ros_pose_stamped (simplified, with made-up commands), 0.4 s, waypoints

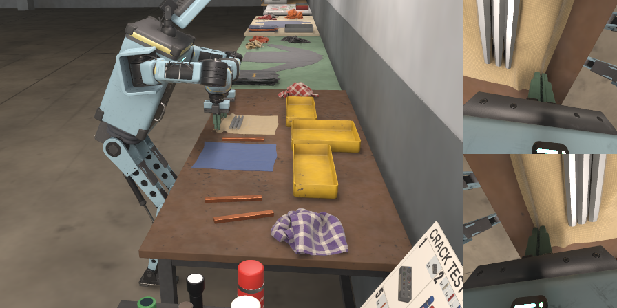R 330 -88 13, 0 0 -100, 100 -3 0, 2. L 334 102 13, 0 0 -100, -100 -2 0, 2. Base. Camera 651 -2140 701, -12 92 -37, 99 12 -1
right_pose: {position: {x: 0.3298, y: -0.0880, z: 0.0134}, orientation: {x: -0.717, y: -0.697, z: 0.001, w: 0.002}}
right_gripper: {position: 0.0020}
left_pose: {position: {x: 0.3340, y: 0.1016, z: 0.0134}, orientation: {x: -0.715, y: 0.699, z: -0.003, w: 0.001}}
left_gripper: {position: 0.0022}
base: {forward: 0.0000, left: 0.0000, turn_left: 0.000}

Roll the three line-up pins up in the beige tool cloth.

right_pose: {position: {x: 0.3391, y: -0.0886, z: 0.0334}, orientation: {x: -0.716, y: -0.697, z: 0.020, w: 0.018}}
right_gripper: {position: 0.0005}
left_pose: {position: {x: 0.3433, y: 0.1028, z: 0.0338}, orientation: {x: -0.715, y: 0.699, z: 0.016, w: -0.017}}
left_gripper: {position: 0.0000}
base: {forward: 0.0000, left: -0.0002, turn_left: 0.000}
